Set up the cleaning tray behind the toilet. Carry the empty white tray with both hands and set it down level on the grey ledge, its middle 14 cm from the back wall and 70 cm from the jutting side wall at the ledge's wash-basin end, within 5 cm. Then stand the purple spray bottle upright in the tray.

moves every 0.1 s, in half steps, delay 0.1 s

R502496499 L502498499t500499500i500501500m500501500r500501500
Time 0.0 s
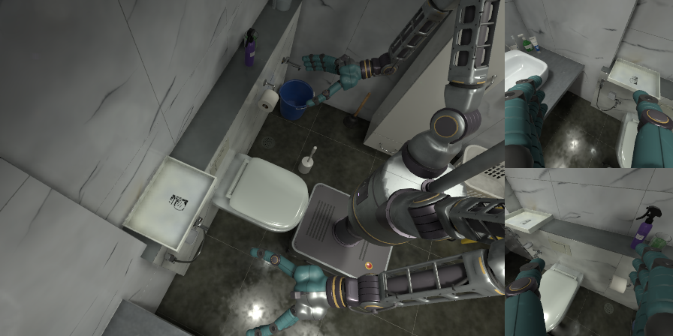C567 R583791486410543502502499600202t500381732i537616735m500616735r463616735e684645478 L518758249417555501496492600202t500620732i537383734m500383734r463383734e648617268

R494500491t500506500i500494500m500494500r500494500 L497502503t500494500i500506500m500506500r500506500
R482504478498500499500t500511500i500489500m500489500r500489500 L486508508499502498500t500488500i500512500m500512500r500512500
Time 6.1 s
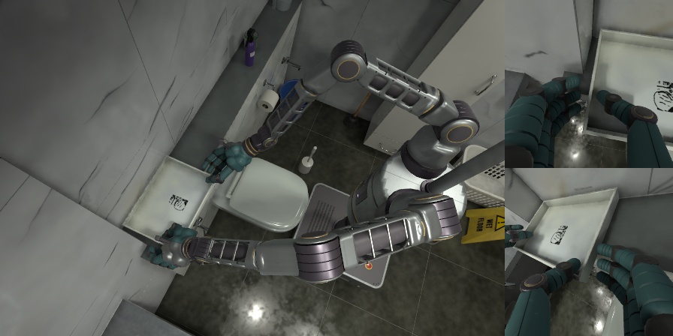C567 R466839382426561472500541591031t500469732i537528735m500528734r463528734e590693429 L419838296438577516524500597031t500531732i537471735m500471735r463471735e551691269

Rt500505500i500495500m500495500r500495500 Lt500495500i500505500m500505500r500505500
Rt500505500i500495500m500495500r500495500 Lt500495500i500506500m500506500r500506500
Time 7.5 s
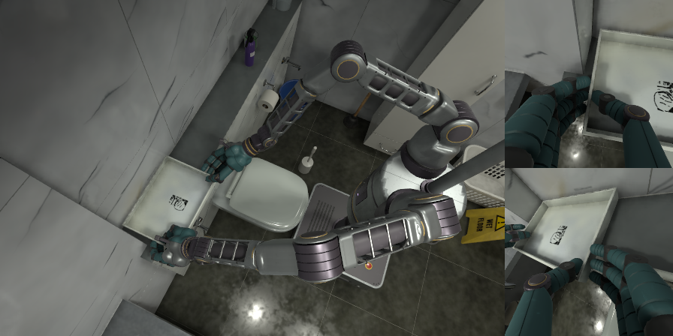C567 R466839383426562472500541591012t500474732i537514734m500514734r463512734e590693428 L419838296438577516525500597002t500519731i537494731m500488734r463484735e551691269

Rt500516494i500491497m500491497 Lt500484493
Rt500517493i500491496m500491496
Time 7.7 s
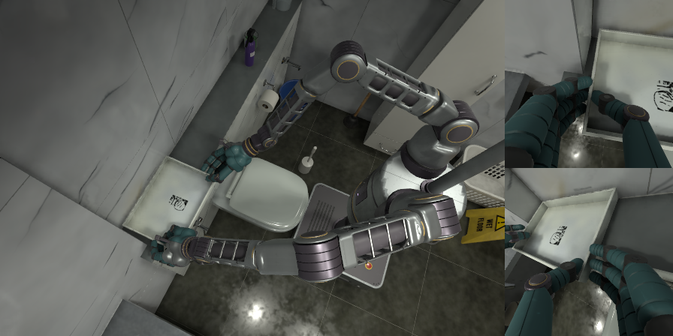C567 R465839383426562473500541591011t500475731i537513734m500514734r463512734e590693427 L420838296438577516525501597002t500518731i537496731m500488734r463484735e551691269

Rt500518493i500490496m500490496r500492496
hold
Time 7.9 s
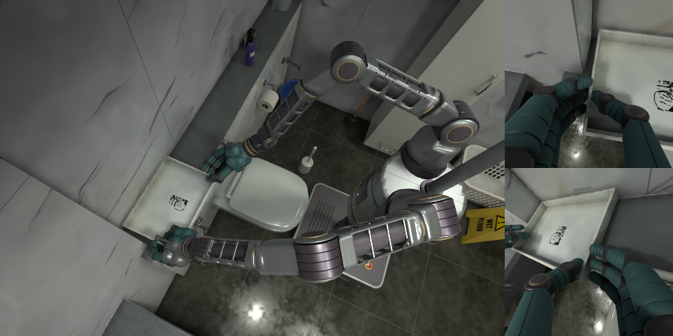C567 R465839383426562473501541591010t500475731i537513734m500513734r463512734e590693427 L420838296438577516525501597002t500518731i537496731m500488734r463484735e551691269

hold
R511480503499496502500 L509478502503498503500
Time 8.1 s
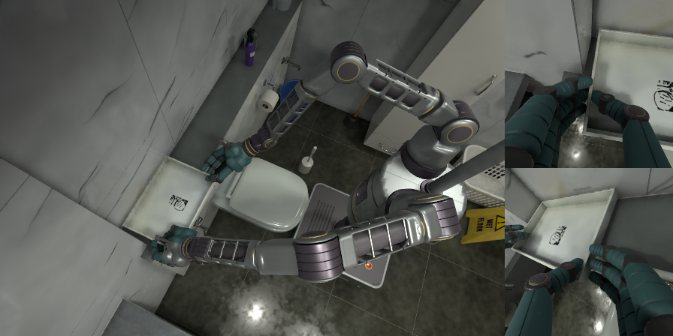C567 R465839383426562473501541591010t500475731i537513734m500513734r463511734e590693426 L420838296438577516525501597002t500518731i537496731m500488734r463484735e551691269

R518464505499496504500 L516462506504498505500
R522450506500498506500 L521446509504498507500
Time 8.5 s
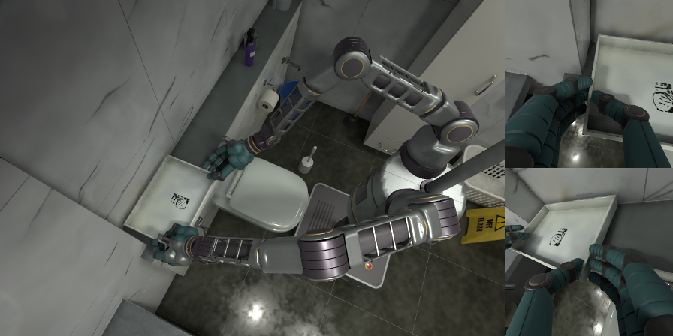C567 R468833384425560474500540592010t500475732i537513734m500513734r463510732e591688426 L422832297435575516525500597002t500519731i537496731m500488734r463484735e553685270

R518460505 L514456507505498505500
R512478505499496504500 L508472506
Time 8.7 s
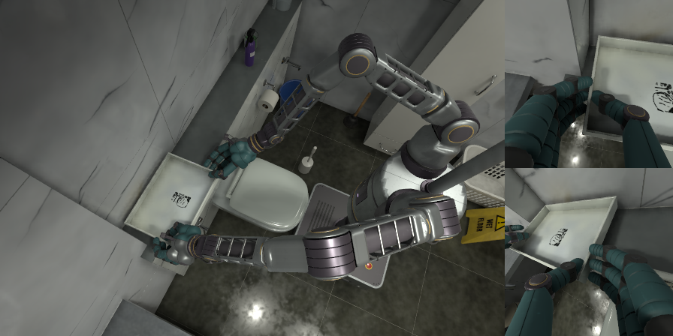C567 R470828384424559474499539592010t500475732i537513734m500513734r463510733e594681425 L424827298434573517525500597002t500519731i537496731m500488734r463484735e556679270

R506488500
hold
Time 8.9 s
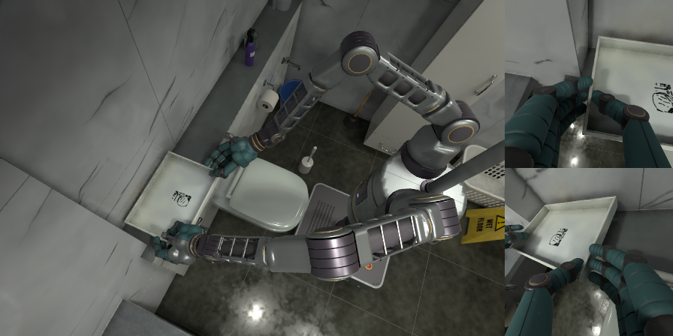C567 R471827385424559474499539592010t500475732i537513734m500513734r463510733e594681425 L425826298434573517525500597002t500519731i537496731m500488734r463484735e557679270

hold
hold
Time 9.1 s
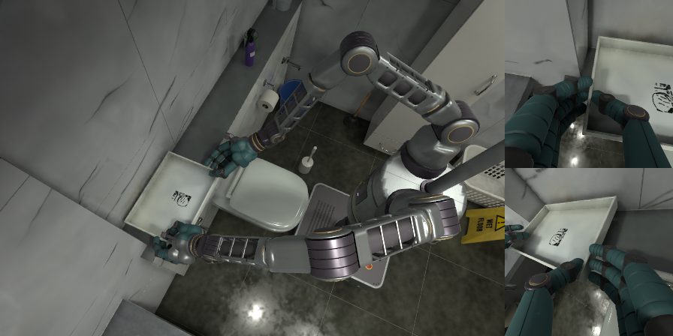C567 R470828384424559474499539592010t500475732i537513734m500513734r463510733e594681425 L424826298434573517525500597002t500519731i537496731m500488734r463484735e557679270

R513492519499496504500r500495499 L512492520
R521494540500496506500 L522494542503498503500
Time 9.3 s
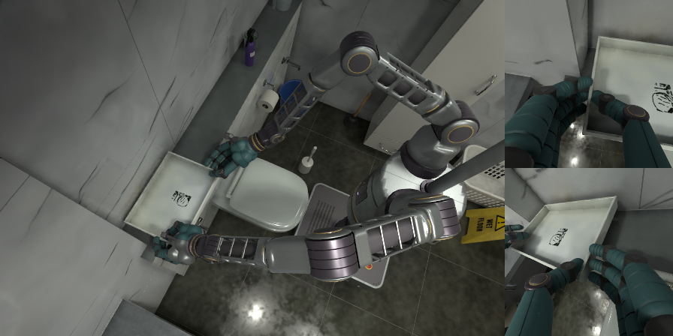C567 R471827385424559475499539592010t500475732i537513734m500513734r463510733e594680426 L425826298434573518525499597002t500518731i537496731m500488734r463484735e557678270

R534496572500496508500e516514568 L534494572504498505500e488484570
R543498588500496508500e523514583 L543496590504498505500e487480591
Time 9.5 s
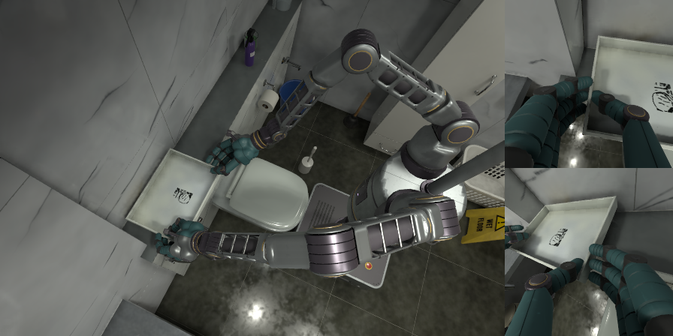C567 R473827391423558475499538593009t500475732i537513734m500513734r463510733e596680430 L428826304433571518525499597002t500518731i537496731m500488734r463484735e556676276

R551498602500496508500e530514593 L547496605504498505500e489480603
R552498608500496508500e535514596 L550498609503498503500e490482606
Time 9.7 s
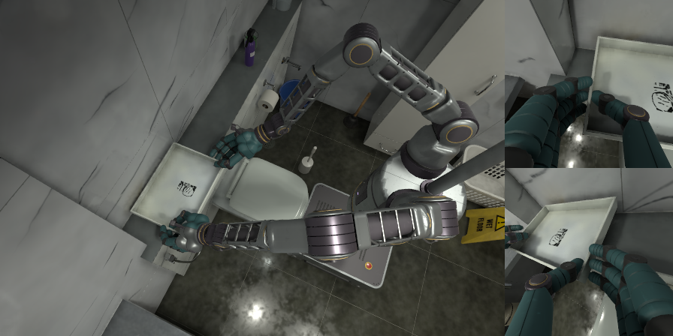C567 R477828399422557476498537593009t500475732i537513734m500513734r463510733e597680433 L431826312432570519526499597002t500519731i537496731m500488734r463484735e556674280

R553500610e539516597 L551498612503498503500
R552498608e545516598 L551498611
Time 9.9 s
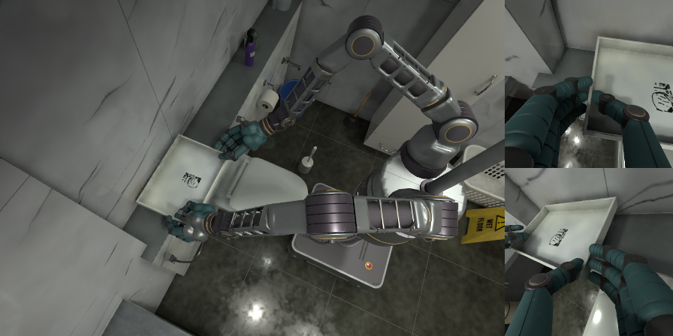C567 R483828412421556476497537593009t500475732i537513734m500513734r463510733e602680445 L437826326430569520526498597002t500518731i537496731m500488734r463484735e555671295

R552498608499496504500e548516595 L551498613
R555498610e552516594 L551498613
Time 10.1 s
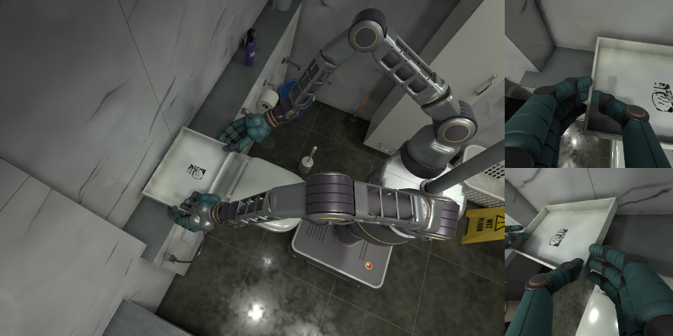C567 R488828423421556476497536593009t500475732i537513734m500513734r463510733e607680454 L442826336430568520526498597002t500518731i537496731m500488734r463484735e556669305

R553496610e553516589 L551498613
R553498610e554518583 L551498613
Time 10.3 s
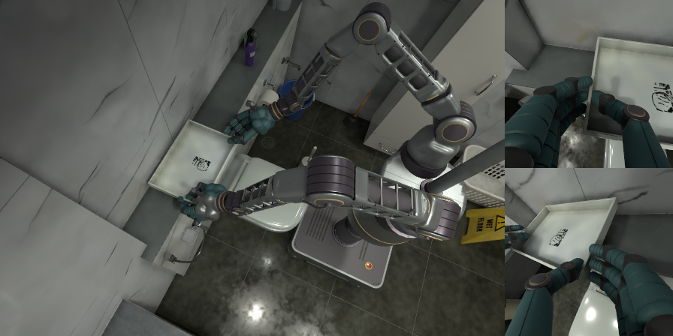C567 R492828432420556476497536593010t500475732i537513734m500513734r463510733e610680458 L445827345430568520526498597002t500518731i537496731m500488734r463484735e557668310

R553498610499498502500e554518577 L551496613
R553498610e555520572 L551498613
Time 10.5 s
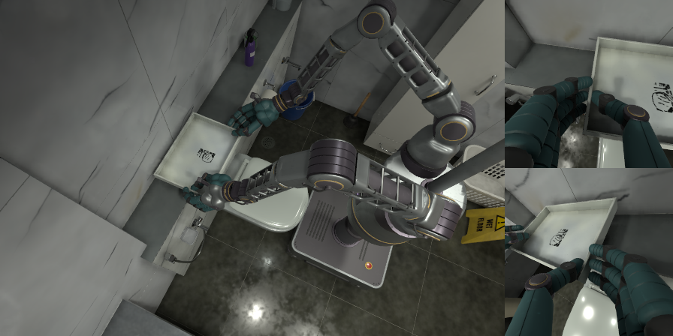C567 R498829445421556476498536593009t500475732i537513734m500513734r463510733e618680468 L451827359430569520526498597002t500518731i537496731m500488734r463484735e559666325

R553496610e554520568 L551496612
R552498608e552520561 L551498611502500499500
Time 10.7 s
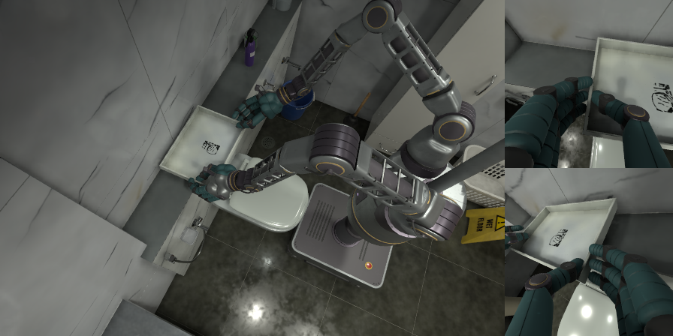C567 R503829457421556476498536593009t500475732i537512734m500513734r463510733e624681474 L456827370430569520526498597002t500518731i537496731m500488734r463484735e562666335

R552498608 L551498611
R550496607 L550500609
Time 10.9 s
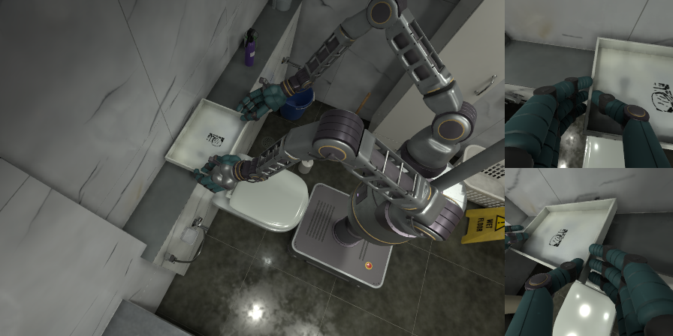C567 R508830468421556476498537593009t500475732i537512734m500513734r463510733e629681479 L461827381430569520526498596002t500518731i537496731m500488734r463484735e565666344

R549498605501498504500 L548500607
R547502595 L543502598
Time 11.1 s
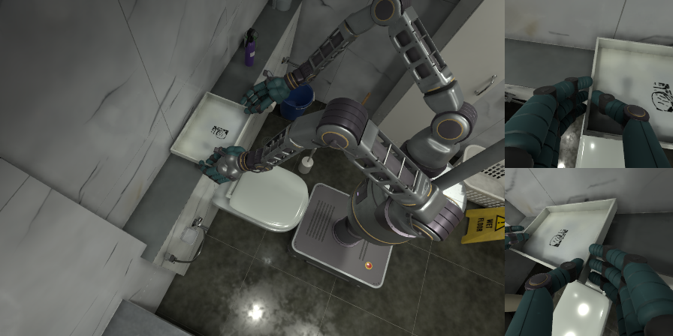C567 R513830479421556476498536593009t500475732i537512734m500513734r463510733e633682483 L466828392430569520526498596002t500518731i537496731m500488734r463484735e569666353

R534510574 L533510576
R522518550 L520520552
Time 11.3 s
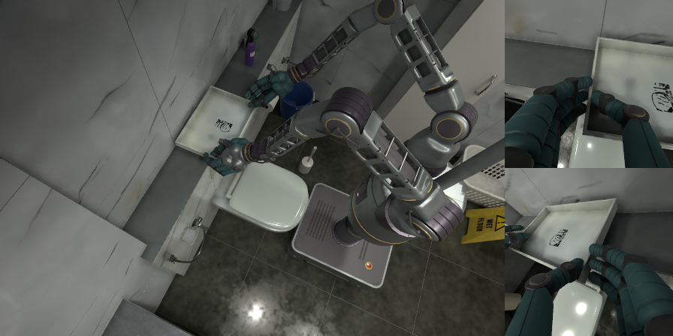C567 R517831487420556476498536593009t500475732i537512734m500513734r463510733e635684486 L470829401430569520526499597002t500518731i537496731m500488734r463484735e573668361

R509526527 L508526529
R504530514 L502530516
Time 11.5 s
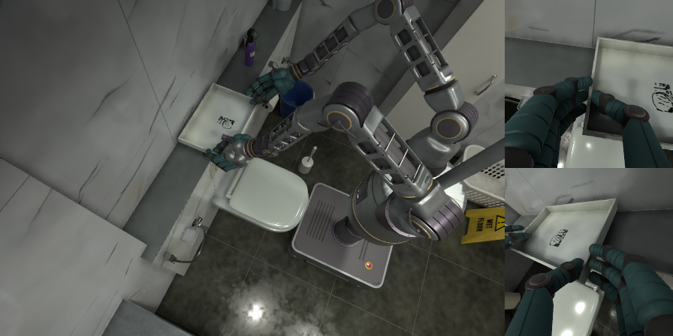C567 R518834491420556476498537593009t500475732i537512734m500513734r463510733e636687488 L471832405430569520526499597002t500518731i537496731m500488734r463484735e573671365

R500528506 L500530506e486538516
R499524502 L499526504e485536512
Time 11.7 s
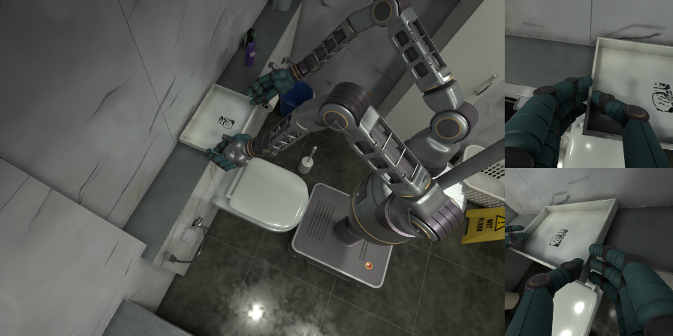C567 R518838492420556476498536593009t500475732i537512734m500513734r463510733e635690489 L470836406430569520526499597002t500518731i537496731m500488734r463484735e572674367

R499512498t500518492i500492497m500490496r500496499 L500514500
hold
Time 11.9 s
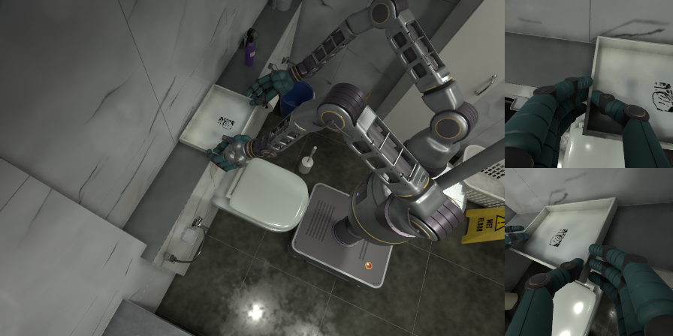C567 R518839493420555477498536593009t500475732i537512734m500512734r463510734e635692489 L470838407430569520526499597002t500518731i537496731m500488734r463484735e572676368

L501496496
hold
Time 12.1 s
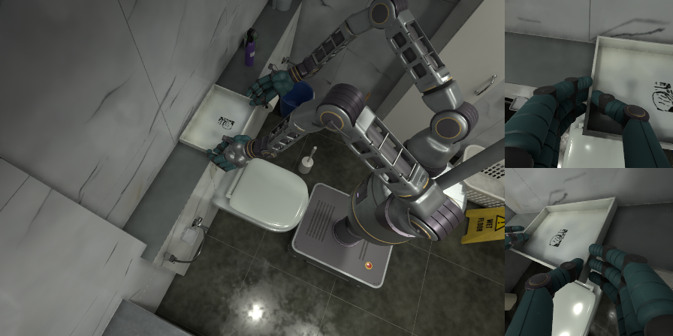C567 R518839493420555477498536593009t500475732i537512734m500512734r463511734e635692489 L470838407430569520526498596002t500518731i537496731m500488734r463484735e572676368

hold
Rt500509496i500496498m500495498r500498499 Lt500492497m500505498r500507497
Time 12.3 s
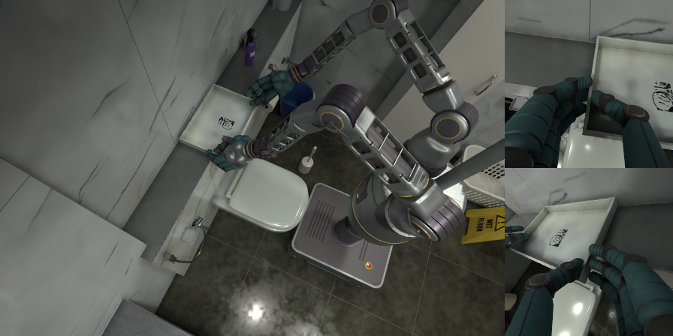C567 R518839493420555477498536593010t500475732i537512734m500512734r463511734e635692489 L470838407430569520526498596002t500518731i537496731m500488734r463484735e571676367

Rt500501500i500500501m500499500r500499500 Lt500501500m500501500r500501500
Rt500499500i500501500m500501500r500501500 Li500499500m500499500r500499500
Rt500499500i500502500m500502500r500502500 Lt500501500i500498500m500498500r500499500
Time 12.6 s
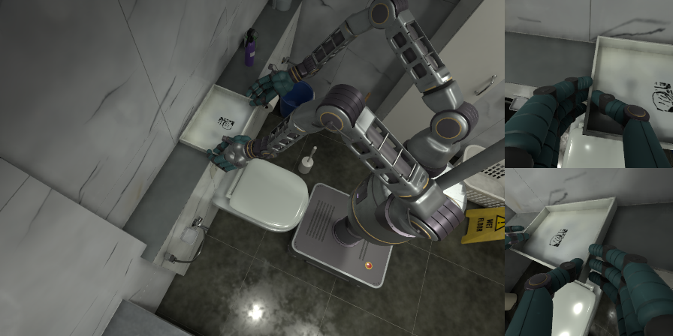C567 R518839493420555477497536593012t500473732i537512734m500513734r463511734e634692489 L470838406430569520526498597005t500520731i537496731m500487734r463483735e571676367

Rt500499499i500503500m500503500r500503500 Lt500502499i500497500m500498499r500498499
Rt500498499i500504500m500503500r500503500 Li500496500m500497499r500498499
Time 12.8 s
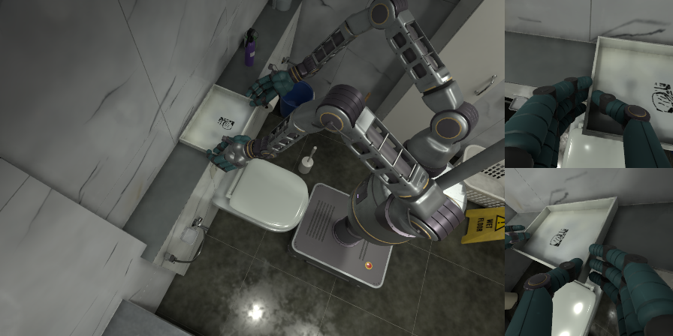C567 R518840493420555476497536593014t500472732i537513734m500514734r463513734e634693489 L470838407430568520526498597007t500521731i537494731m500486734r463481735e571676367

R501498498t500491499i500514500m500511499r500513500 Lt500510500i500485502m500489500r500491499
Rt500489500i500514501m500515501r500515501 Lt500512501i500480503m500486501r500488500
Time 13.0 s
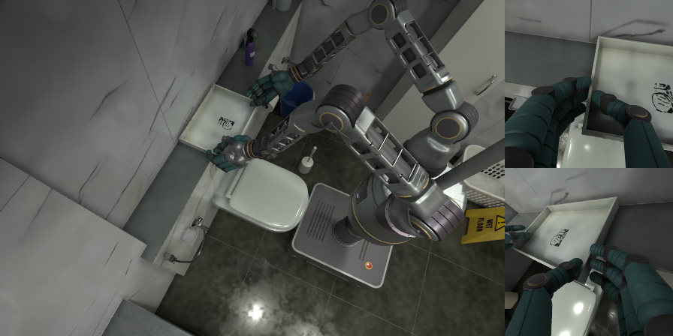C567 R518840493420555476496536593019t500470731i537518734m500518734r463516734e634693489 L470838407430569520526498597012t500523731i537490731m500482733r463479734e571676367

Rt500489500i500511501m500512501r500513501 Lt500509501i500482503r500491500
Rt500492500 Lr500496500
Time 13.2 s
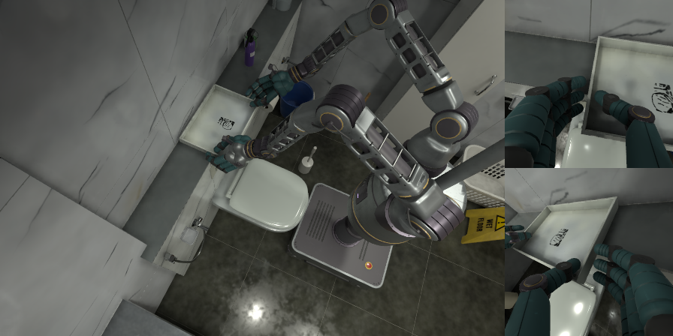C567 R518840493420555475496536593037t500463732i537527734m500528734r463527735e634693489 L470838407430569520526498597030t500531731i537476733m500473734r463471735e571676367

Ri500502500 Li500495501
hold
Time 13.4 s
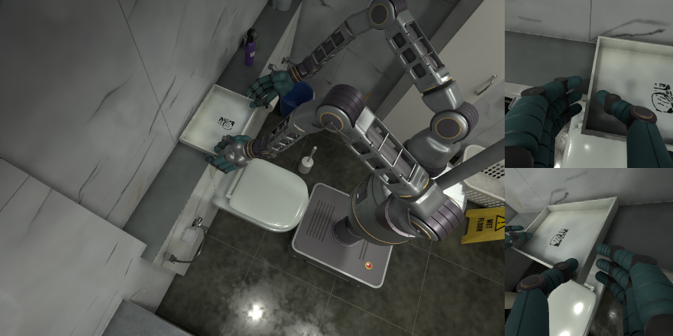C567 R518840493420555475496536593042t500459731i537529735m500529734r463529735e634693489 L470838407430569520526498597032t500532732i537472734m500471735r463470734e571676367

Rt500499500
Rt500501501
hold
Rt500502501
Rt500503500
Rt500503500
Rt500503500
Rt500503500
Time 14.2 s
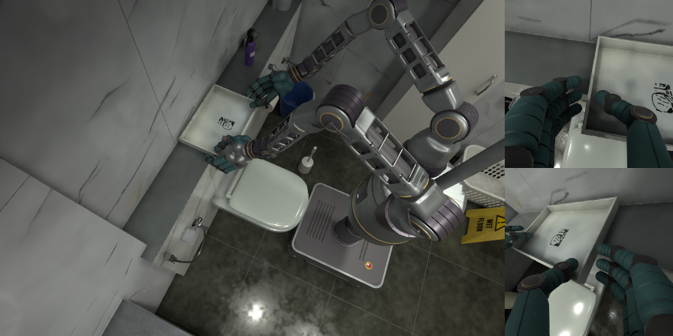C567 R518840493420555475496536593039t500462732i537529735m500529734r463529735e634693489 L470838407430569520526498597032t500532732i537471734m500471735r463471734e571676367

hold
Rt500502499
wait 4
R500496494 L500498494
Rt500499500
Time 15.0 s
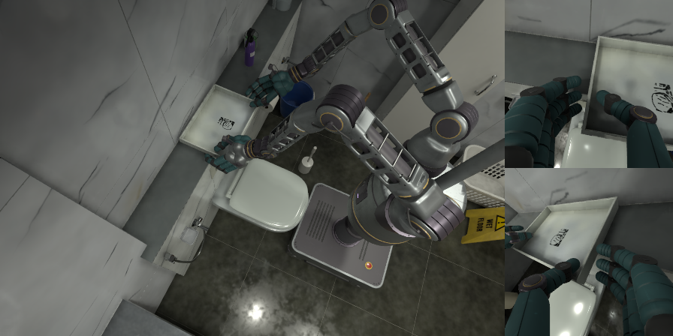C567 R518840493420555476496536593037t500464731i537529735m500529734r463529735e634693489 L470838407430569520526498597032t500532732i537471734m500471735r463471734e571676367

L498498494
R501496496
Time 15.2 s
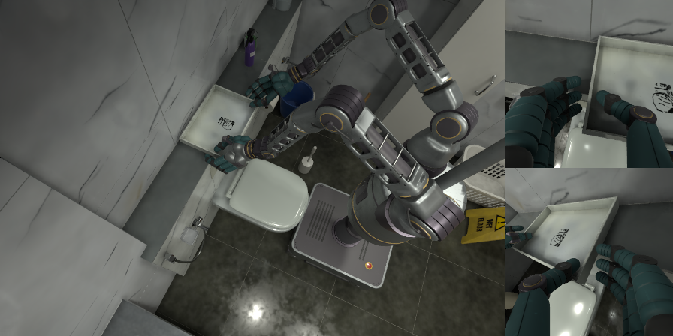C567 R518840492420555476497536593037t500465731i537529735m500529734r463529735e634693489 L470838406430569520526498597032t500532732i537471734m500471735r463471734e571676367

hold
Rt500499501
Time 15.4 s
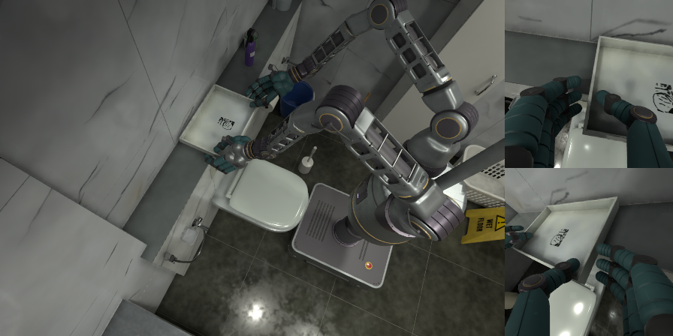C567 R518840492420555476496536593037t500464731i537529735m500529734r463529735e634693489 L470838406430569520526498597032t500532732i537471734m500471735r463470734e571676367

R506492498t500492501i500507500m500506500r500506500 L505492496t500504500i500495500m500495500r500496500
R517478502t500484501i500512500m500512500r500512500 L513480494t500510500i500490500m500490500r500490500
R531462506t500477500i500517500m500516500r500517500 L523464492t500513500i500487500m500487500r500487500
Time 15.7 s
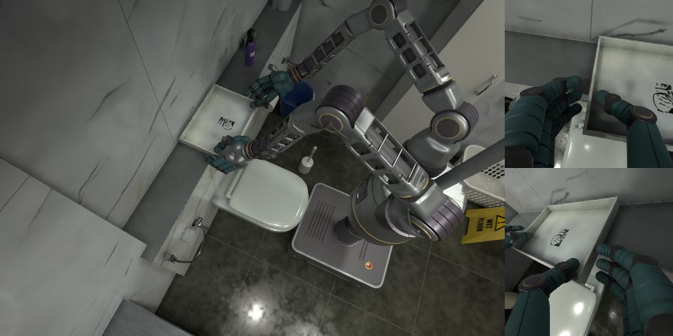C567 R518839492420555476496536593043t500461732i537532735m500532735r463532735e635692489 L470838406430569520526498597037t500534732i537469734m500469735r463469734e571675366

R542448511t500475499i500518500m500518500r500518500 L532450487
R548440518500502500500i500518500m500518500r500518500 L537444484500502500500r500495500
